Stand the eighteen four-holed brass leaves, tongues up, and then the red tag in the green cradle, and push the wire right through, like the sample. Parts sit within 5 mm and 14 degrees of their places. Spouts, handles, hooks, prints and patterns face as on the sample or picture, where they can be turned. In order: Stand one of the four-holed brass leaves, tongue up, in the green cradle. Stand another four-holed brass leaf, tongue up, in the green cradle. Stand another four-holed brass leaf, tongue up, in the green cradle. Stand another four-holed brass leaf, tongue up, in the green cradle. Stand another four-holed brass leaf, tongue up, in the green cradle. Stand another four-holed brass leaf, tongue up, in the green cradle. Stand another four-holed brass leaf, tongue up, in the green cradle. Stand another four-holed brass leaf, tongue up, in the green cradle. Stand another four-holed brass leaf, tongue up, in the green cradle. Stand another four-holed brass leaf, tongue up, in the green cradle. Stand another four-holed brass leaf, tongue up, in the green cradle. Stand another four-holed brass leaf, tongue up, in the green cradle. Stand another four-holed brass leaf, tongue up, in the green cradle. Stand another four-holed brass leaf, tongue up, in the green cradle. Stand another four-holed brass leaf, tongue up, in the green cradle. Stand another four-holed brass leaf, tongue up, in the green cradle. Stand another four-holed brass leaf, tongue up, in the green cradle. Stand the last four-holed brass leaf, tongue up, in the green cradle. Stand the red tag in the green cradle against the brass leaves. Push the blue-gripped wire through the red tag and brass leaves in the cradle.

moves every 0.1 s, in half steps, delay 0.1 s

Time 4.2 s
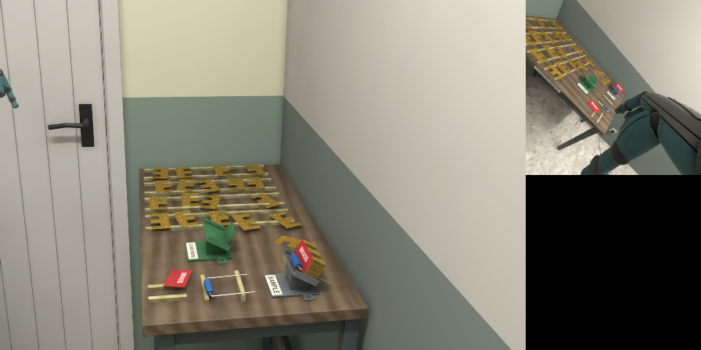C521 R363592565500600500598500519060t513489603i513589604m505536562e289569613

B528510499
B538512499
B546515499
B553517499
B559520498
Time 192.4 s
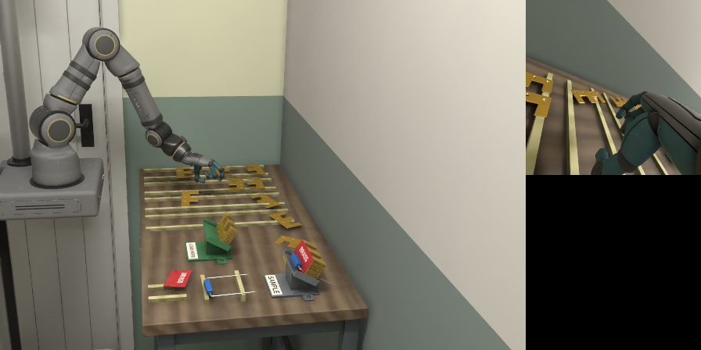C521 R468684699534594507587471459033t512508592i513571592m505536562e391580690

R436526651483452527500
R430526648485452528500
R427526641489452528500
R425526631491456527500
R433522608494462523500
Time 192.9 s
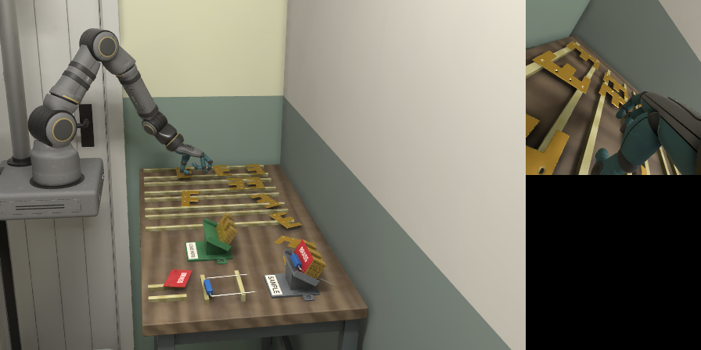C521 R452690733512599502599488496033t512508592i513571592m505536562e388583698

R446516584495470517500
R466510551498480512500
R483504527
R494502509502496502500
R498500502
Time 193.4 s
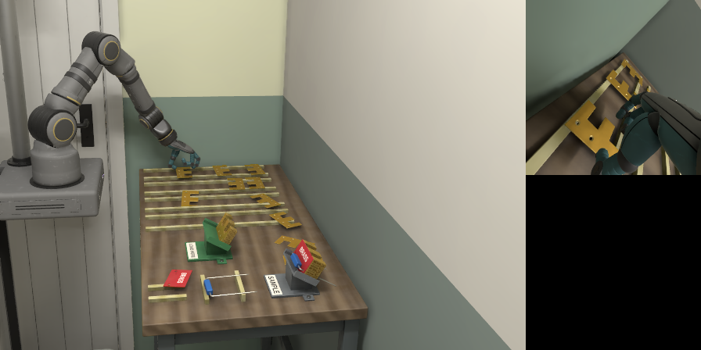C521 R441694750499600500598501517033t512508592i513571592m505536562e389585702

hold
hold
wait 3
R503498496
hold
hold
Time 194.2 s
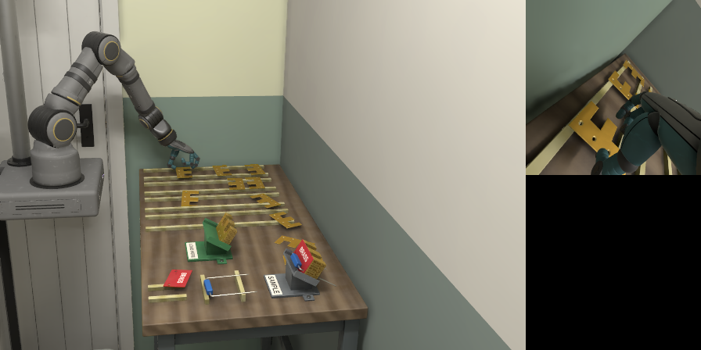C521 R441694751499600500598501518033t512508592i513571592m505536562e389585702

hold
R500502498
R501506496
R501512496
R503516496500500502500
R502514498
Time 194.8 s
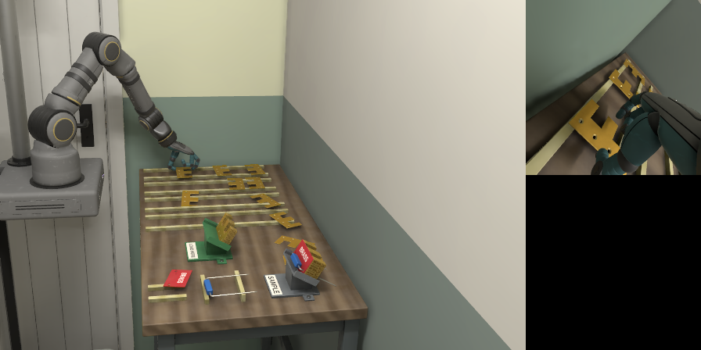C521 R441695750499600500598501518033t512508592i513571592m505536562e389586703

R502512498
hold
hold
hold
Rt500503499i500497499
Rt501505499i500495499
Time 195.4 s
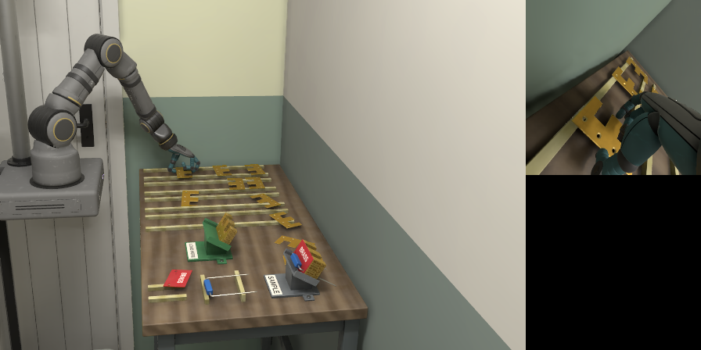C521 R441697750499600500598502518033t512508592i513570592m505536562e390587704

Rt501505499
Rt500501499i500500499
Rt500502499i500498499m500500499
Rt500503499i501497499m500500498
Rt500504500i501495500m500500497
R500496498t500505499i501494499m500500497
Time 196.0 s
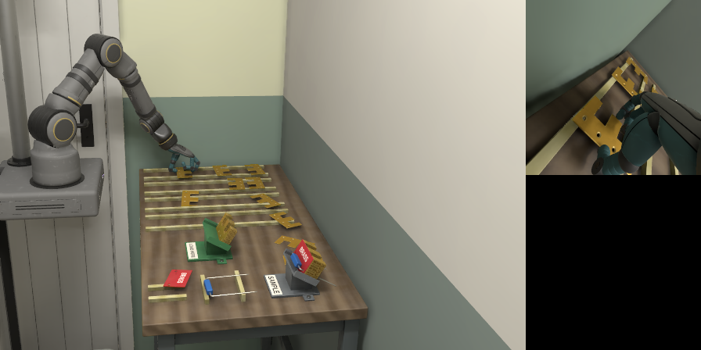C521 R441697750499600500598501518028t513511591i513568591m505536561e390587704

R500492498m500500497
R500484498t500506499i501493499m500500497
R500478498i501492498
R500474498m500500497
R502474498
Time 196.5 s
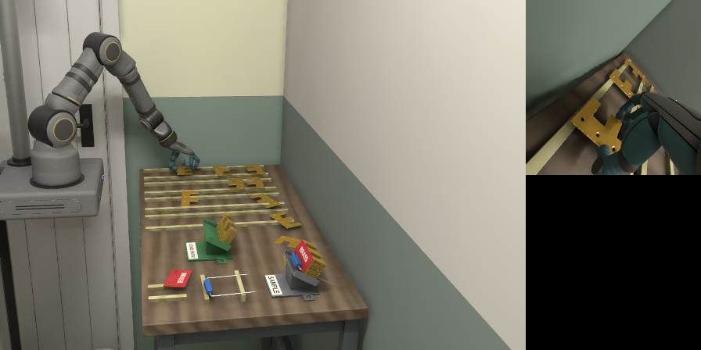C521 R441695750499600500598501518028t513512591i513568592m505536557e389586703

R502478500
R500482498t500507498m500501498
hold
hold
hold
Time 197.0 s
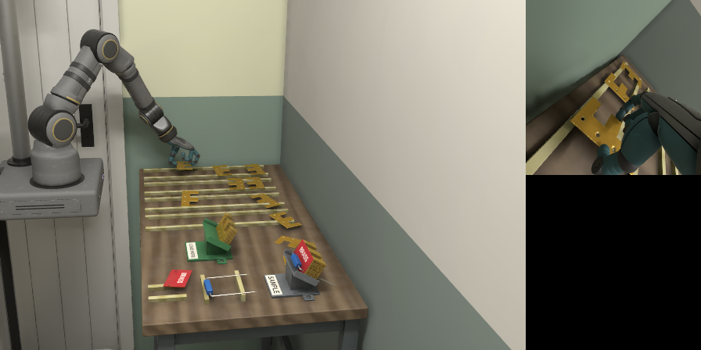C521 R441691750499600500598501518028t514512591i513568591m505537553e388584700

R505498497
R512496492
R529490477
R546484460500500502500
R567480435501500504500
R585482416503500507500
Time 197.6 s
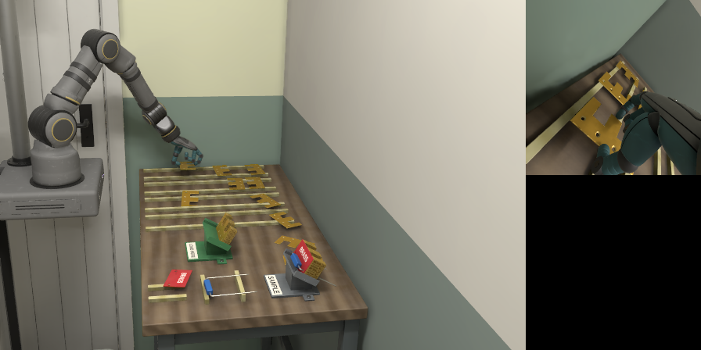C521 R445690747498600500598502518028t514512591i513569591m505537553e389583698

R592488397
R592492385503500505500
R586494377504500503500
R578496372504500503500
R569498370504500501500
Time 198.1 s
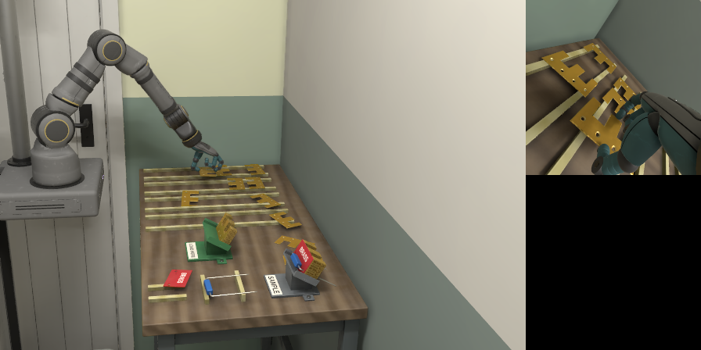C521 R464687725494600502598505518028t514512591i513569591m505537553e397582686

R559498368504500501500
R549500369504500499500
R540500371504500499500
R531500374505498497500
R526504373e501520384
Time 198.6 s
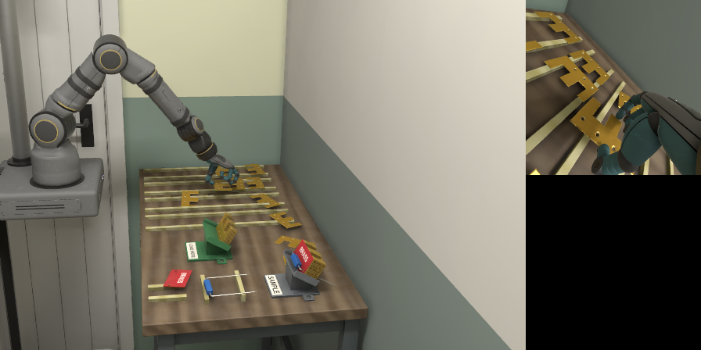C521 R476687697494600505598505519028t514512591i513569591m505537553e403583666

R518512369503500496500e494526387
R510520370505500497500e490534390
R503524387505500497500e485534404
R499522408503500496500e484532422
R499514441t499506498e487522449
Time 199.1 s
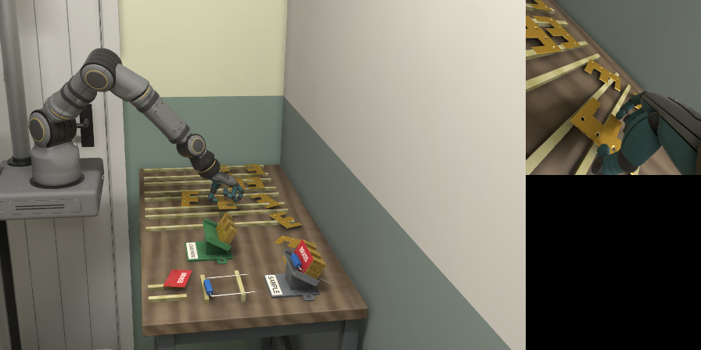C521 R480690670496600508598502520028t514512591i513569591m505537553e402589642

R500508467e491514470
R500502488e496506489
Re499502496
hold
R500500500
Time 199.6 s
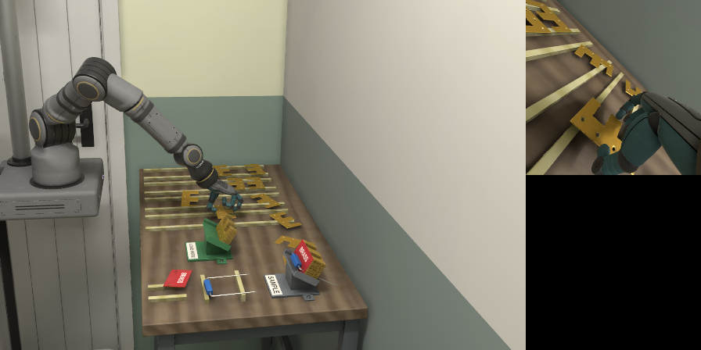C521 R480692662497600508598501520028t513512591i513569591m505537553e400593635

hold
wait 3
R500500502
hold
hold
hold
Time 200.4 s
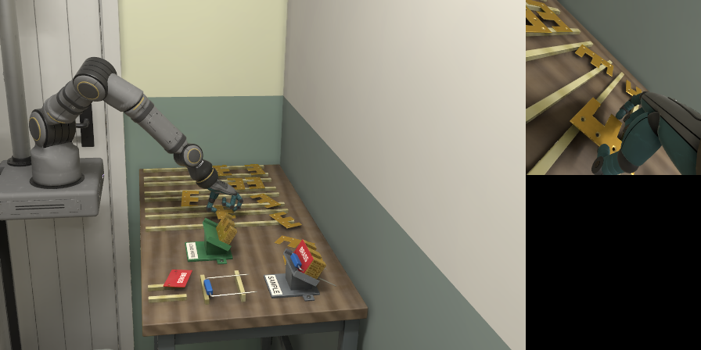C521 R480692662497600508598501520028t513512591i513569591m505537553e400593635

R500502500
R500506500502500500500
R500514500
R500518498504500501500
R500516498
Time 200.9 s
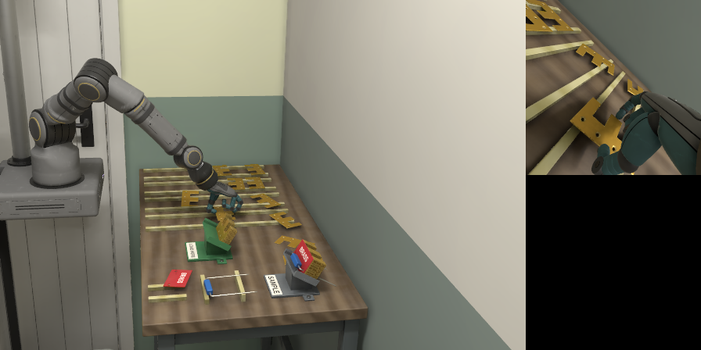C521 R480694662497600509598501520028t513512591i513569591m505537553e401593635

R500512498504502501500
R500508500
R500506500t499504499i501494499
R500504500t499501500i500498500
Rt500499500i500501500
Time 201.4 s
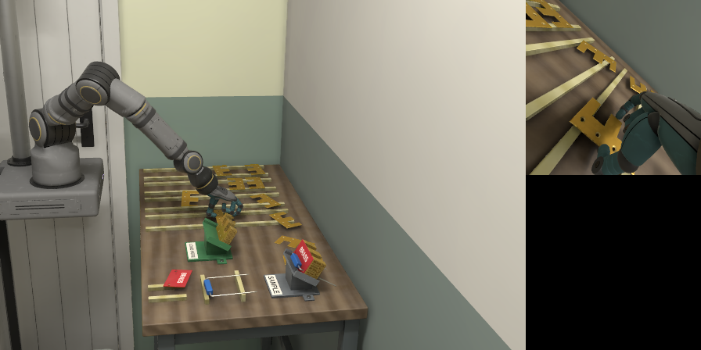C521 R480697662497599511598501519028t513512591i514568592m505537553e402595634

Rt500499500
Rt501498500i500503502
Rt500496503m500499503
Rt500496502i499502502m500500505
Rm500500506
Rm500500505
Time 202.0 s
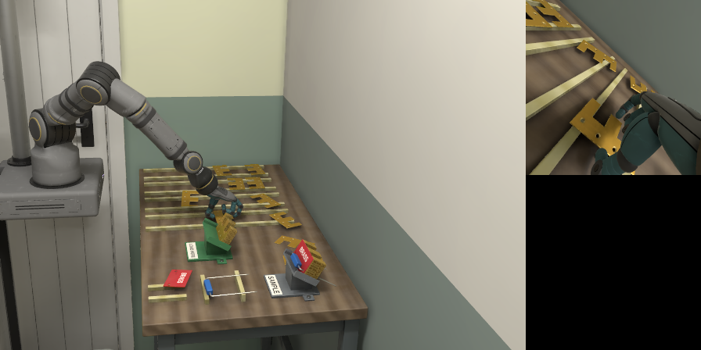C521 R479697662497599511598501519034t513507593i513572594m505537557e402595634

Rm500500504
Rm500500503
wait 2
R500494500t500506497i500494497
R500488500t501511497i501489497
R500480500t500502499i501499500
